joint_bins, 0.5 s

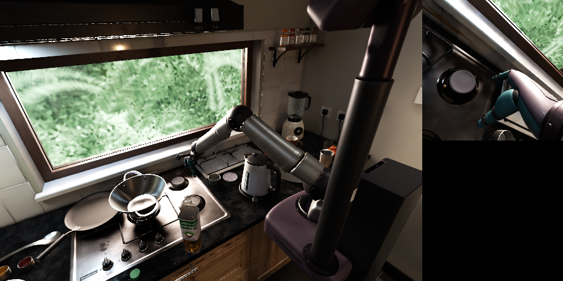R joints -25 60 -9 71 -26 16 48, 718 200 84, 2 0 -100, 100 -4 2, 96, tips 15 -13 123, 24 104 125, 6 107 125, -10 40 66, -22 40 60. Torso joints 787. Base. Camera -226 557 790, 78 -42 -46, -50 -87 -5

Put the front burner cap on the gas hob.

107 121 82 166 134 129 192 255 128 128 128 128 128 128 128 128 128 128 128 128 128 128 128 128 128 128 128
